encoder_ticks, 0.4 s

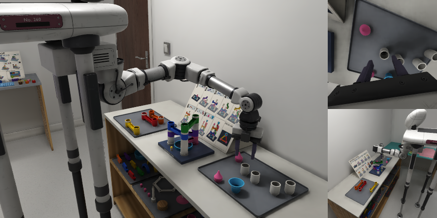R joints -9 96 104 94 85 76 -111, 669 -322 99, 0 1 -100, 45 -89 -1, 52. Torso joints 662. Base. Camera -147 -910 662, 54 76 -35, 81 -58 -2
1947,3136,3231,3122,3017,2913,784,52,662,0,0,2048

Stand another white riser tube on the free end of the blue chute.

1961,3116,3249,3104,3036,2893,779,52,662,0,0,2048
